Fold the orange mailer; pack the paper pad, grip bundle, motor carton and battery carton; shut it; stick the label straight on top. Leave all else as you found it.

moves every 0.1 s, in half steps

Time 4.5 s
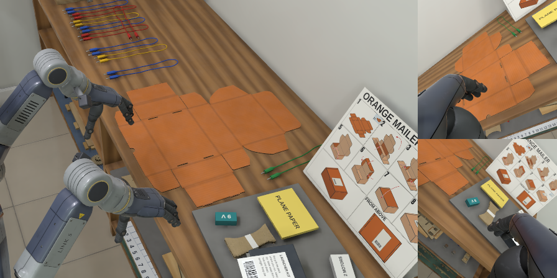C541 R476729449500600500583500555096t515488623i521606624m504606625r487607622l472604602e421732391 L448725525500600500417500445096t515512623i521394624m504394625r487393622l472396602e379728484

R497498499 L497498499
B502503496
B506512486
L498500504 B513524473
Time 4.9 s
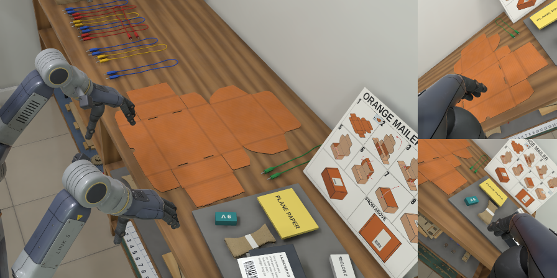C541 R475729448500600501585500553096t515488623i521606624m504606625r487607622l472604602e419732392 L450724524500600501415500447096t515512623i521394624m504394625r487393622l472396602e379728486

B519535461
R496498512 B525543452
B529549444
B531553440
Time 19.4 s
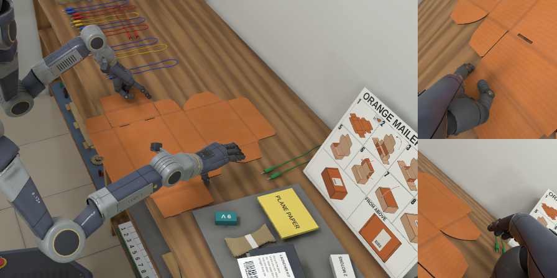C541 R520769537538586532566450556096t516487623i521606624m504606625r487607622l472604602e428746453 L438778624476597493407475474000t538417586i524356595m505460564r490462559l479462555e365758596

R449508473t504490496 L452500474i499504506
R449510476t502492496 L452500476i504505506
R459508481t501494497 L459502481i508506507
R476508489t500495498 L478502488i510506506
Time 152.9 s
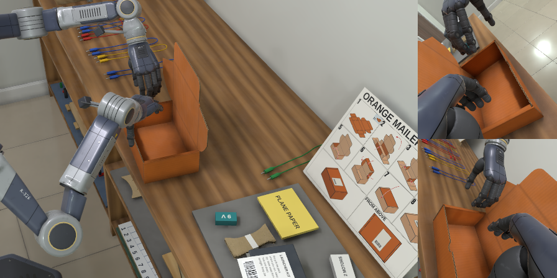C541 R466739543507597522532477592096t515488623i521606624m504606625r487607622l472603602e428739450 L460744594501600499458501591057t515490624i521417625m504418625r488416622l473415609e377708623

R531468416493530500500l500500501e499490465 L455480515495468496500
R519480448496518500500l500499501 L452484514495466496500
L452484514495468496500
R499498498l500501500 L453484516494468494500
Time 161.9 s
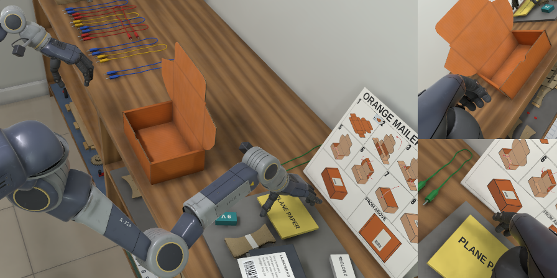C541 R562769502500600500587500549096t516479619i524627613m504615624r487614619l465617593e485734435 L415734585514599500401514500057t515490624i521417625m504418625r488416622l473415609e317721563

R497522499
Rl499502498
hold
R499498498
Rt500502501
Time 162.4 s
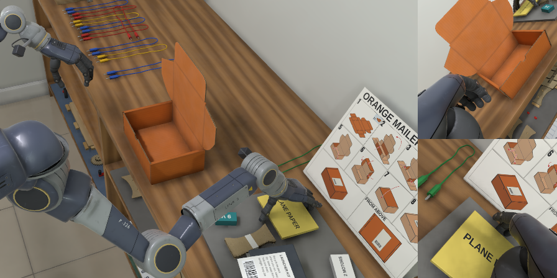C541 R562773502500600500587500549096t516479619i524627613m504615624r487614619l465620590e484736435 L415734585514599500401514500057t515490624i521417625m504418625r488416622l473415609e317721563

Rt499513505
Rt497509503
Rt496517505
Rt493518504
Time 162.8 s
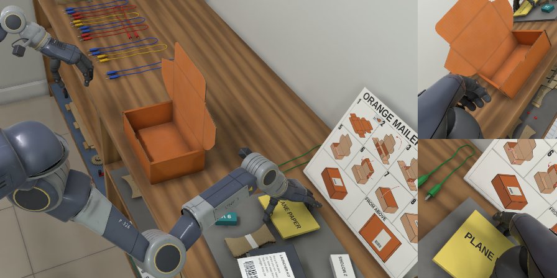C541 R562773502500600500587500549096t513492624i524627613m504615624r487614619l464620590e484736435 L415734585514599500401514500057t515490624i521417625m504418625r488416622l473415609e317721563

Rt492516503
Rt492516502
Rt494516501m500497501r501498501
Rt497516501m500494502r501496502
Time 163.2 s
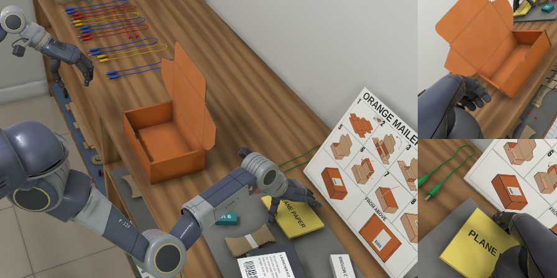C541 R562772502500600500587500549096t505502625i524627613m504619623r486618618l464620590e484736435 L415734585514599500401514500057t515490624i521417625m504418625r488416622l473415609e317721563

Rt501514502m500492502
Rt504512502r501493503
hold
Rt504513502r501492503
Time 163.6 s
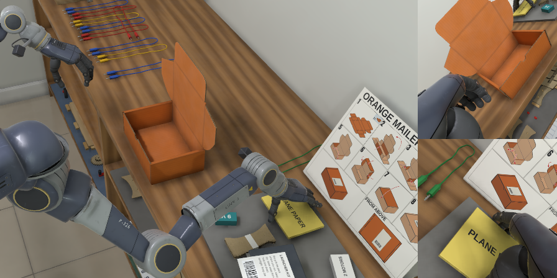C541 R562772502500600500587500549096t508501626i524627613m504618623r487617618l464620590e484735435 L415734585514599500401514500057t515490624i521417625m504418625r488416622l473415609e317721563

R497498499
R497482499
R497466499
R499450498
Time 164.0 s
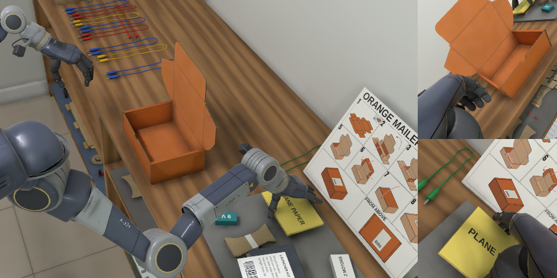C541 R562768502500600500587500549096t511501626i524627613m504618623r487616618l464620590e484735435 L415734585514599500401514500057t515490624i521417625m504418625r488416622l473415609e317721563

R499442498
R499436498
R492438498
R460456490e499502484
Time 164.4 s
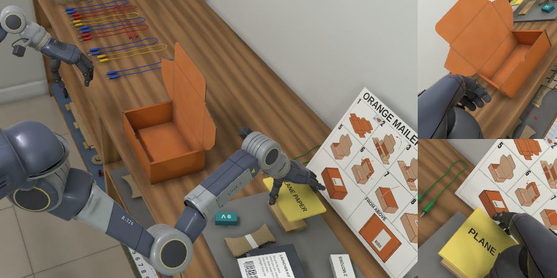C541 R561755502500600500587500549096t511502626i524627613m504618623r487616618l464620590e487731435 L415734585514599500401514500057t515490624i521417625m504418625r488416622l473415609e317721563

R428476480500498500500
R411486476
R409486477
R409488477499498503500
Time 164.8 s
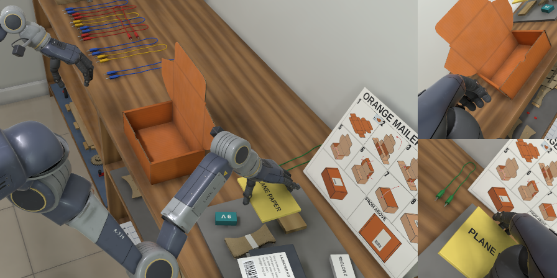C541 R542752497501600501587499549096t511502626i524627613m504618623r487616618l464620590e480739429 L414734585514599500401514500057t515490624i521417625m504418625r488416622l473415609e317721564

R410488479
R411492491498498501500e466526488
R411494502e469522496
R411498517498496501500e474520507
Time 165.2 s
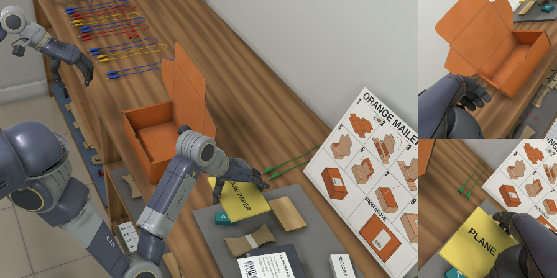C541 R523750496501600500586499550096t511502626i524627613m504618623r487616618l464620590e472745427 L415734585514599500401514500057t515490624i521417625m504418625r488416622l473415609e317721564

R412502530e478518514
R413504535501496502500e483516518
R415504538e488512522
R421502555e504502536
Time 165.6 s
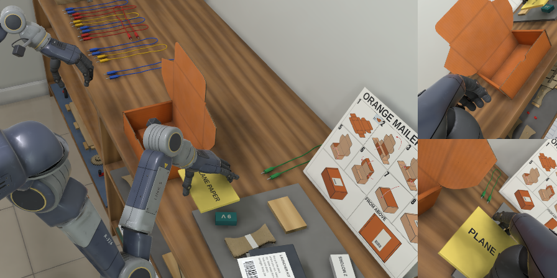C541 R504751505500600501585500552096t511502626i524627613m504618623r487616618l464620590e468749430 L414734586514599500401514500057t515490624i521417625m504418625r488416622l473415609e317721564

R429502574e519490552
R437502586e528482565
R443502592e528478573
R451500594e527472578
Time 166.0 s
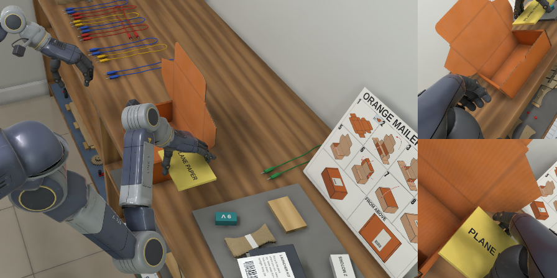C541 R491752525500600500585500553096t511502626i524627613m504618623r487616618l464620590e473746444 L415734586514599500401514500057t515490624i521417625m504418625r488416622l473415609e317721564

R456498595
R459498598
R459500598
R461506594
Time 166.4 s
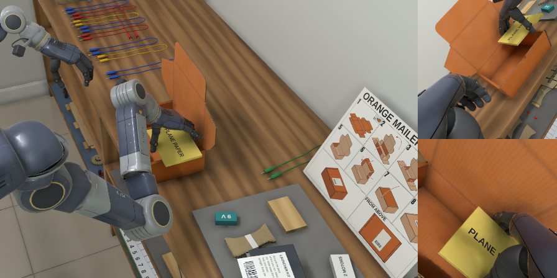C541 R482752547500600500585500553096t511502626i524627613m504618623r487616618l464620590e475739462 L414734586514599500401514500057t515490624i521417625m504418625r488416622l473415609e317721564

R464514588
R465522579e487474561
R468532568
R479552545
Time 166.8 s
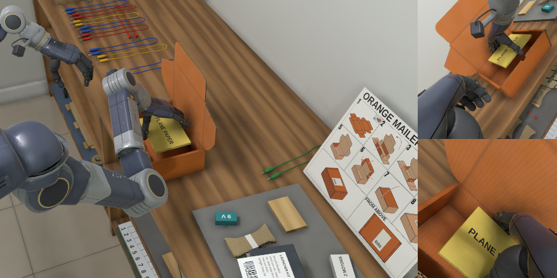C541 R475759564500600500585500553096t511502626i524627613m504618623r487616618l464620590e472733476 L414734586514599500401514500057t515490624i521417625m504418625r488416622l473415609e317721564

R491568520
R498562504
R502546499
R501538497
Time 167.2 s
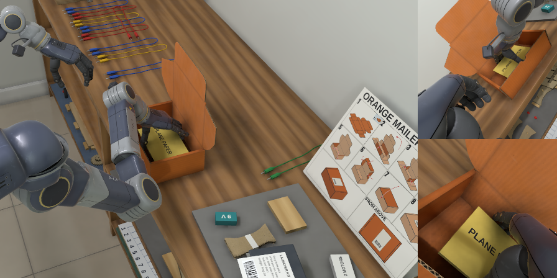C541 R475771566500600500585500553096t511502626i524627613m504618623r487616618l464620590e468737476 L414734586514599500401514500057t515490624i521417625m504418625r488416622l473415609e317721564

R501534497
R501520497
R501504497
L501498497
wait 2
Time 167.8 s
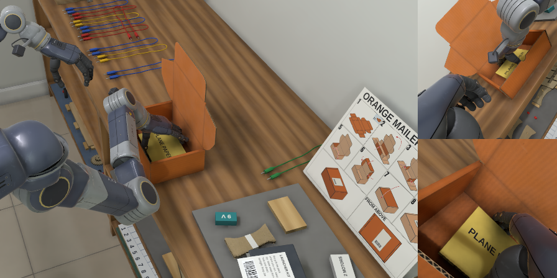C541 R474775566500600500585500553096t511502626i524627613m504618623r487616618l464620590e467738475 L414734586514599500401514500057t515490624i521417625m504418625r488416622l473415609e317721564

hold
hold
R501498494 L501498494
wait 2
L501498497
hold
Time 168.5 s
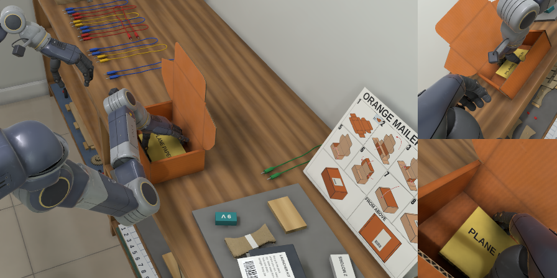C541 R475775565500600500585500553096t511502626i524627613m504618623r487616618l464620590e468739474 L415734585514599500401514500057t515490624i521417625m504418625r488416622l473415609e317721564

Rt506490498m500494502r500496502
Rt506491498m500493502r501494502
Rt506492499m501493502r501493503
Rt506496499m501495502r500498501
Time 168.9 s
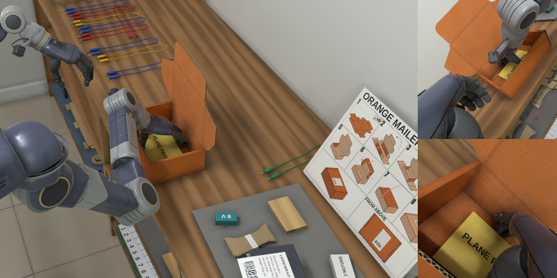C541 R475775565500600500585500553096t517493624i524627613m504612625r487610620l464620590e468738474 L415734585514599500401514500057t515490624i521417625m504418625r488416622l473415609e317721564

Rt501497500m500501500r500502499
Rt498499499m500504499r499504498
Rt496500500m499507498
Rt495500500m500503499
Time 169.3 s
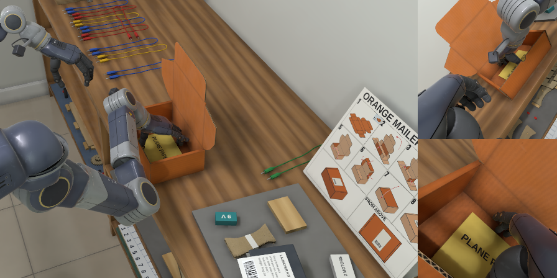C541 R475775565500600500585500553096t517492624i524627613m504615624r487613619l464620590e468738474 L415734585514599500401514500057t515490624i521417625m504418625r488416622l473415609e317721564

Rt498500500r500501500
Rm500498500
hold
hold
R502488499t500502501i497474513m500491502r501488502l508481514
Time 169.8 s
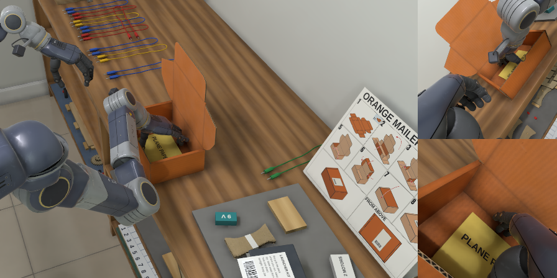C541 R475775565500600500585500553096t515491624i524626613m504615624r487614619l465619590e468738474 L415734585514599500401514500057t515490624i521417625m504418625r488416622l473415609e317721564

R503478501t500507502i497472513m500490502e510486508
R503474501t500501500i498479509m500490501r501492502l506486510
R503470498t500503501i499491503m500497501r500497501l502495503
R502458496t500508501i500494501m500497500
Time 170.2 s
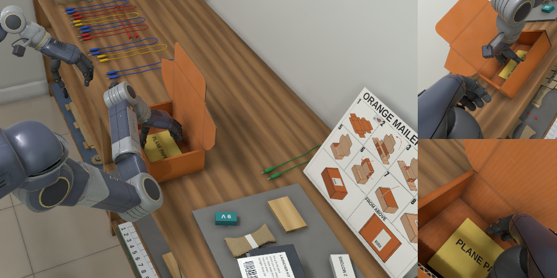C541 R475769565500600500585500553092t515495625i521600626m504605626r487603622l472602604e469736476 L415734585514599500401514500057t515490624i521417625m504418625r488416622l473415609e317721564

R504442495500502500500t500498499i500501500m500497500l500500501
R510432489500514500500t500501500i500499500m500499500l500499500
R518432476500524500500t500493499i500504499m500498500
R531452449500520500500
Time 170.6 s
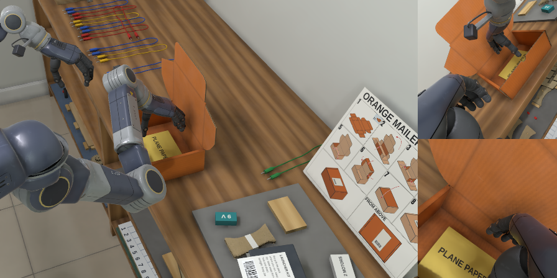C541 R478755562500600501590500543091t515495625i521600626m504602626r487602622l473598606e471732479 L415734585514599500401514500057t515490624i521417625m504418625r488416622l473415609e317721564

R542474421e528514451
R546490406e527524428
R548494400
R546494401
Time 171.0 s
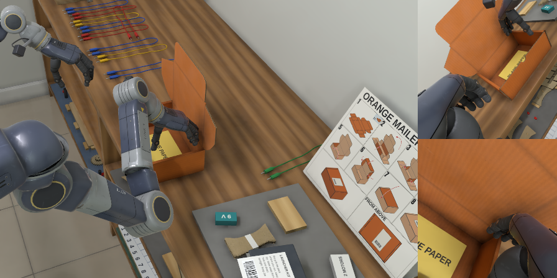C541 R488752542500600501591500541093t515493624i521601625m504601626r487602622l473597606e476737464 L415734585514599500401514500057t515490624i521417625m504418625r488416622l473415609e317721564

R546494401497502499500
R548496405
R552496407e496520424
R556496409e496516427
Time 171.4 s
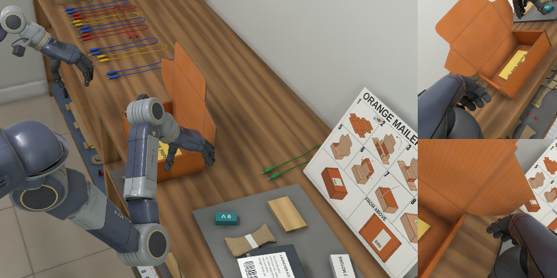C541 R499751521500600500592500540093t515493624i521601625m504601626r487602622l473597606e474744447 L415734585514599500401514500057t515490624i521417625m504418625r488416622l473415609e317721564

R555496412500496500500
R545498430500484500500
R532498451500472500500
R524498460498466501500
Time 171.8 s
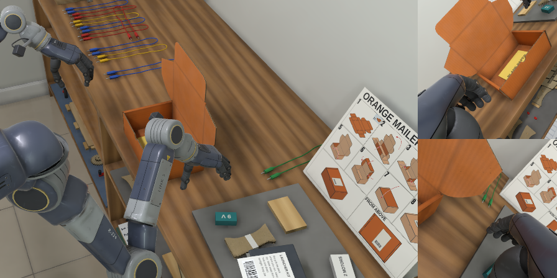C541 R508751508500600500585500553093t515493624i521601625m504601626r487602622l473597606e471747434 L415734585514599500401514500057t515490624i521417625m504418625r488416622l473415609e317721564

R524498460500464500500
R524498460500464500500
R524498460500464500500
R526496459500462500500e503490465
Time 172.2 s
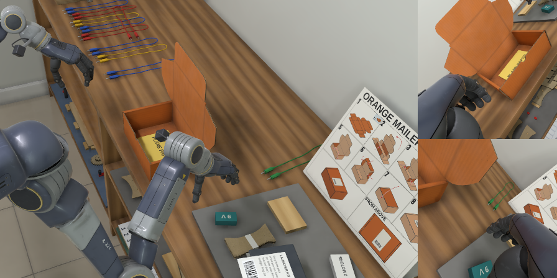C541 R513751499500600500567500575093t515493624i521601625m504601626r487602622l473598606e468747426 L415734585514599500401514500057t515490624i521417625m504418625r488416622l473415609e317721564

R526498459500464500500e506488465
R524498460500464500500
R524498460500464500500
R526496459500464500500
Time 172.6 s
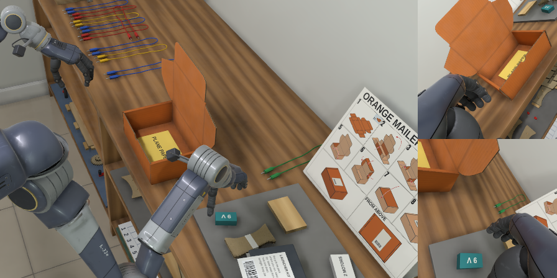C541 R519751491500600500544500590093t515493624i521601625m504601626r487602622l473598606e470745419 L415734585514599500401514500057t515490624i521417625m504418625r488416622l473415609e317721564

R524498460500464500500
R524498460500464500500
R524500463500464500500
R527502471500464500500
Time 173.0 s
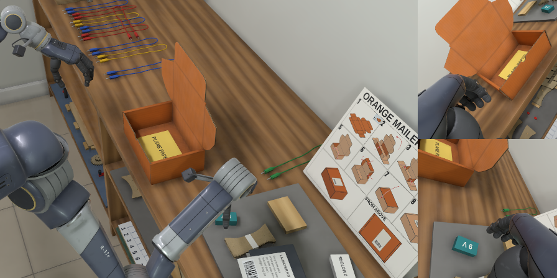C541 R525751483500600500517500599093t515493624i521601625m504601626r487602622l473598606e473741415 L415734585514599500401514500057t515490624i521417625m504418625r488416622l473415609e317721564

R528504480500464500500
R526506485500464500500
R526506485500464500500e532466498
R526504485502464499500
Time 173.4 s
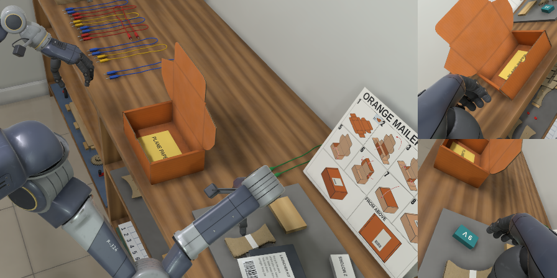C541 R531752479499600500490500599093t515493624i521601625m504601626r487602622l473598606e480734415 L415734585514599500401514500057t515490624i521417625m504418625r488416622l473415609e317721564

R528506484501464497500
R528506484499464498500
R525508487500464500500
R520524487500472500500
